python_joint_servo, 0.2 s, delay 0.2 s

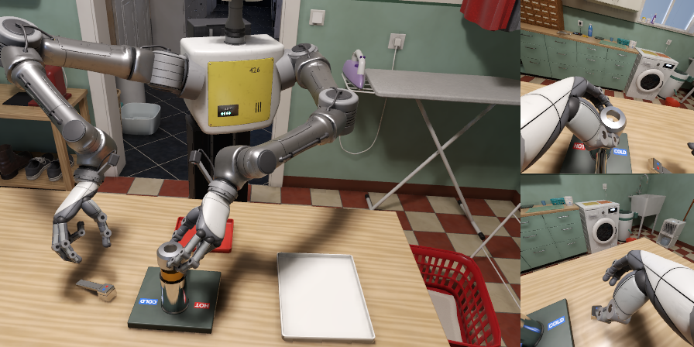R joints 108 103 -124 119 -135 51 -42, 555 -500 127, 51 25 -82, 38 -92 -4, 53, tips 13 16 134, 26 85 135, 7 85 135, -11 43 71. L joints 92 8 -75 57 -116 36 -89, 671 -341 168, -6 -70 -71, -100 8 0, 48, tips 13 -16 134, 26 -81 136, 7 -80 135, -11 -46 61. Torso joints 663. Base. Camera 1333 -454 773, -78 35 -52, 37 93 6
right.servo_j([1.882, 1.798, -2.167, 2.076, -2.352, 0.885, -0.725])
right.gripper.move(0.053)
right.move_thumb(0.013, 0.016, 0.134)
right.move_index(0.026, 0.085, 0.135)
right.move_middle(0.007, 0.085, 0.135)
right.move_ring(-0.011, 0.043, 0.071)
left.servo_j([1.605, 0.136, -1.307, 0.991, -2.023, 0.633, -1.549])
left.gripper.move(0.048)
left.move_thumb(0.013, -0.016, 0.134)
left.move_index(0.026, -0.081, 0.136)
left.move_middle(0.007, -0.080, 0.135)
left.move_ring(-0.011, -0.046, 0.061)
torso.move(0.663)
base.move(0.000, 0.000, 0.000)

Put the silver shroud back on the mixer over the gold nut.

right.servo_j([1.803, 1.914, -2.202, 2.000, -2.441, 0.457, -0.939])
right.move_index(0.026, 0.086, 0.135)
right.move_middle(0.007, 0.086, 0.136)
left.servo_j([1.596, 0.133, -1.312, 0.989, -2.036, 0.625, -1.540])
left.gripper.move(0.033)
left.move_thumb(0.015, -0.039, 0.130)
left.move_index(0.024, -0.068, 0.134)
left.move_middle(0.006, -0.069, 0.132)
